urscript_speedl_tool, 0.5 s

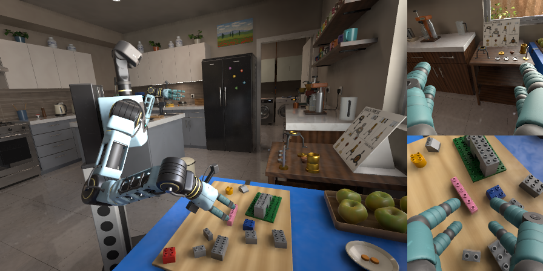R 37 350 515, 57 71 41, 59 -1 -81, 38, tips 19 -27 131, 19 27 131, -19 27 131, -19 -27 132. L -169 15 1422, 97 19 -14, -16 14 -98, 112, tips 19 66 131, 19 -66 131, -19 -66 131, -19 66 131. Base. Camera 439, -1 23 97, 100 6 0

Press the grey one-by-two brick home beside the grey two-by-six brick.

speedl(in_tool([-0.062, -0.002, -0.018, -0.09, 0.00, 0.10]), a=5) # right
rq_move(169) # right
set_thumb([0.000, 0.000, 0.000]) # right
set_index([0.000, 0.000, 0.000]) # right
set_middle([0.000, 0.000, 0.000]) # right
set_ring([0.000, 0.000, 0.000]) # right
speedl(in_tool([0.000, 0.000, 0.000, 0.00, 0.00, 0.00]), a=5) # left
rq_move(0) # left
set_thumb([0.000, 0.000, 0.000]) # left
set_index([0.000, 0.000, 0.000]) # left
set_middle([0.000, 0.000, 0.000]) # left
set_ring([0.000, 0.000, 0.000]) # left
set_base([0.000, 0.000, 0.000])
